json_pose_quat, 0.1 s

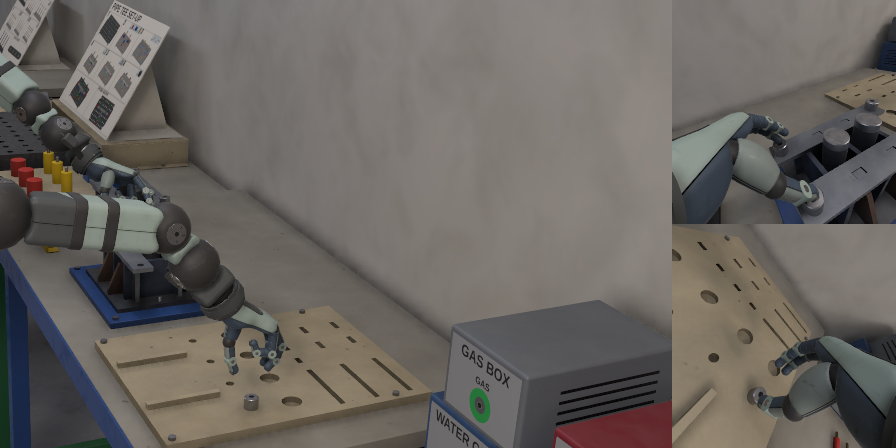R 469 -545 929, 1 1 -100, 99 -15 1, 38, tips 13 14 104, 20 64 105, 6 64 105, -8 34 55. L 550 27 980, -9 -64 -76, -98 21 -6, 67, tips 13 1 105, 20 -79 105, 5 -79 105, -8 -34 55. Base. Camera -308 -1729 1645, 58 75 -33, 80 -59 7
{"right": {"position": [0.469, -0.545, 0.929], "rotation": [0.000, 0.757, 0.653, 0.004], "gripper": 0.038, "thumb": [0.013, 0.014, 0.104], "index": [0.020, 0.064, 0.105], "middle": [0.006, 0.064, 0.105], "ring": [-0.008, 0.034, 0.055]}, "left": {"position": [0.550, 0.027, 0.980], "rotation": [0.251, 0.583, -0.735, 0.238], "gripper": 0.067, "thumb": [0.013, 0.001, 0.105], "index": [0.020, -0.079, 0.105], "middle": [0.005, -0.079, 0.105], "ring": [-0.008, -0.034, 0.055]}, "base": [0.000, 0.000, 0.000]}

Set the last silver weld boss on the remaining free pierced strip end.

{"right": {"position": [0.466, -0.558, 0.906], "rotation": [0.002, 0.757, 0.653, 0.002], "thumb": [0.012, 0.014, 0.104]}, "left": {"position": [0.550, 0.028, 0.978], "rotation": [0.252, 0.583, -0.735, 0.237], "gripper": 0.066, "thumb": [0.012, 0.000, 0.105], "middle": [0.005, -0.079, 0.106]}}
